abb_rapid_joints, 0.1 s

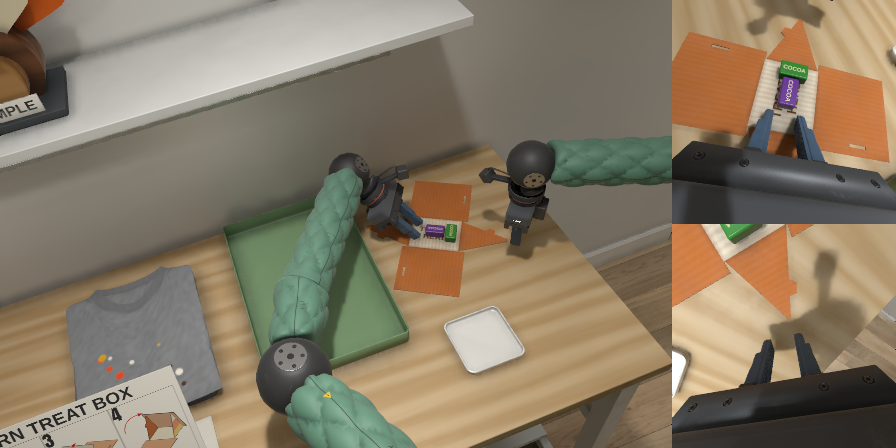R joints 94 37 -91 101 90 -91 21, 792 -106 853, 5 -3 -100, 68 -73 5, 30. L joints 90 25 -95 61 134 -85 87, 933 67 817, -38 -55 -74, -83 56 0, 30. Torso joints 477. Base. Camera 114 452 1847, 65 -16 -74, -36 -93 -11
T_ROB_R: MoveAbsJ [94.3,36.6,-91.2,101.3,90.1,-90.7,21.4], vmax, fine, tool0;
T_ROB_R: g_MoveTo 29.5;
T_ROB_L: MoveAbsJ [89.6,25.4,-94.8,61.0,133.9,-85.3,87.4], vmax, fine, tool0;
T_ROB_L: g_MoveTo 30.2;
Set_torso [477.4];
Set_base [0.0,0.0,0.0];

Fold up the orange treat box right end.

T_ROB_R: MoveAbsJ [92.9,36.8,-90.8,101.0,90.8,-90.0,12.4], vmax, fine, tool0;
T_ROB_L: MoveAbsJ [89.4,25.4,-95.0,61.2,133.7,-85.1,87.5], vmax, fine, tool0;
Set_base [0.0,-0.1,0.0];
